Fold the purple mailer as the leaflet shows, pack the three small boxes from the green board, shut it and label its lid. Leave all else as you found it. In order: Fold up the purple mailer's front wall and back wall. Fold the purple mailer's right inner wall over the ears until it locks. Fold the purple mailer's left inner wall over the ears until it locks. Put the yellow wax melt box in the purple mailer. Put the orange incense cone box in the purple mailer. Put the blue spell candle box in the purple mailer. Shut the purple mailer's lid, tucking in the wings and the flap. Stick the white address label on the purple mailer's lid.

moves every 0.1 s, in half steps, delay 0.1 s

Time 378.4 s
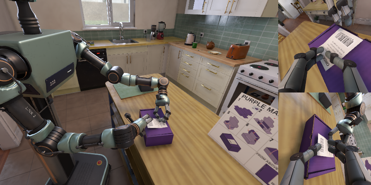C531 R510627383543543579559420511016t500483646i512516647m488516646e409621345 L533634394490556418418542539003t500510645i512490647m488489647e461591453

R493494499501500497500 L494512507t500511504
R481486498502500495500 L494502505m500507498
R471480494501500493500 L490494502
R466476490501500493500 L486488498
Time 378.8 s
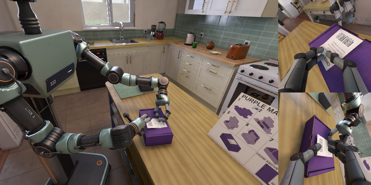C531 R508625382544541580557419510016t500483646i512516647m488516646e407621344 L533633394489557419418541539004t500513646i512490647m488493646e461592453

R465474481501500493500 L478488495m500498500
R466474476501500493500 L472490491t500503501m500495501
R469476473501500493500 L473498491t500495498
R472476469502500495500 L480508492t500492497
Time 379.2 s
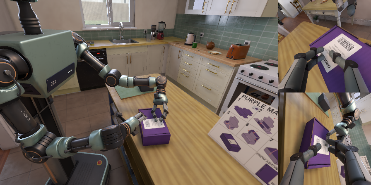C531 R502620378547539580553416510016t500483646i512516647m488516646e400623339 L529631393489558419417540539012t500520649i512490647m488492646e457597453

R474478468502498495500 L487516495t500492497
R476478469502498495500 L493522499
R480484476502500495500 L496520502
R490492489
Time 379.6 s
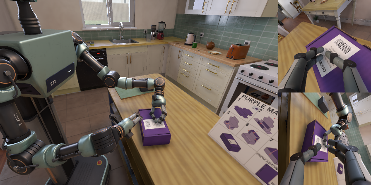C531 R496615371547536580550414509016t500483646i512516647m488516646e395622329 L527634392490557419418541539003t500510645i512490647m488489646e455599452

hold
L499516503t500502501
Lt500503501m500503500
Lt500503502
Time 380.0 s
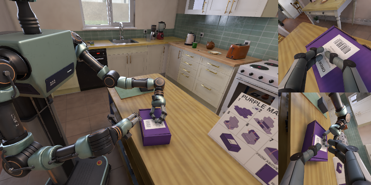C531 R496615371548535580549413508016t500483646i512516647m488516646e393621326 L527634392490557418418542539003t500509644i512490647m488488646e455599452

Lt500504502m500504500
L496508502
L496494502
L485488501t500505502m500504500
L472484498
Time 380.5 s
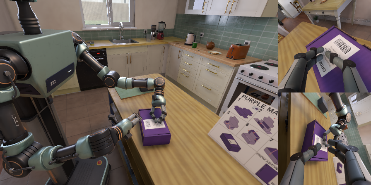C531 R496615371548535580549413508016t500483646i512516647m488516646e393622326 L527633392489557419418541539004t500511646i512490647m488490647e455599452

L458486496t500499500m500499500
L451492495t500498499
L456502496
L470510497
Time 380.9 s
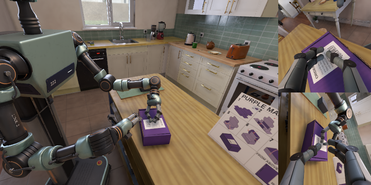C531 R496615371548535580549413508016t500483646i512516647m488516646e393622326 L519632391490558419418540539004t500512646i512490647m488491647e448605451

R500500500 L482518500
L491522500
L496518502
hold
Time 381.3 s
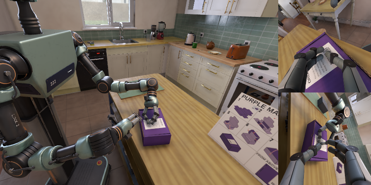C531 R496615371548535580549413508016t500483646i512516647m488516646e393621326 L516634390490557419418541539003t500510645i512490647m488489647e444608450

hold
hold
L499512503t500503501m500503500
R500498500 L499494503
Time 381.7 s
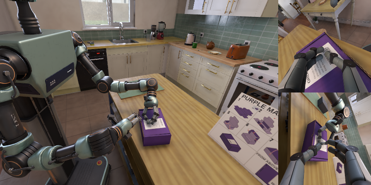C531 R496615371548535580549413508016t500483646i512516647m488516646e393621326 L516634390490557418418542539003t500509645i512490647m488488647e444608450

R499496498 L500474509
R495488494 L500450524t500503501m500503499
R489480490 L502436541t500500501m500500499
R484474485 L502430556t500499500m500499500
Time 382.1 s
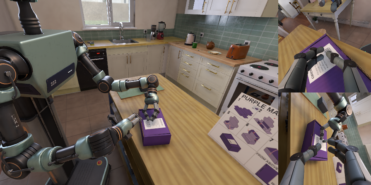C531 R496614369548535580549413508016t500483646i512516647m488516646e393621325 L517628394489558419417540539004t500512646i512490647m488491647e444608451

R485472483 L502430565
R486470480 L505430571
R489472481 L505434566
R492480488 L505458542
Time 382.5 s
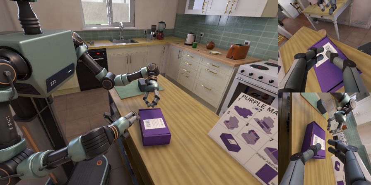C531 R493608365548535580549413509016t500483646i512516647m488516646e392619317 L518614407490558419417540539004t500511646i512490647m488490647e448606460

L500484513
hold
L497498499
hold
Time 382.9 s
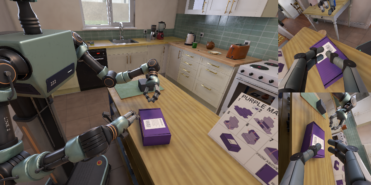C531 R493606364548535580549413508016t500483646i512516647m488516646e391617313 L518610410489558419417540540004t500511646i512490647m488490647e450605464

hold
R496498500 L497500504
R494498501
hold
hold
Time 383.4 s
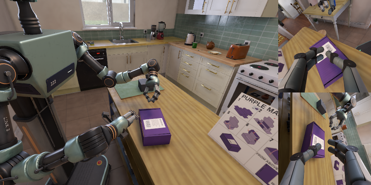C531 R492606364548535580549413508016t500483646i512516647m488516646e391617313 L518610411489558419418540540004t500511646i512490647m488490647e450605465

L498498501
hold
L496510487
L490536460
L484556439
L481562432500502500500
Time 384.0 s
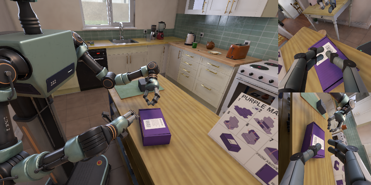C531 R492606365548535580549413508016t500483646i512516647m488516646e391617313 L517615405489557419417540540004t500511646i512490647m488490647e449606462

L483558437
L488552451
L490548465
L492544479
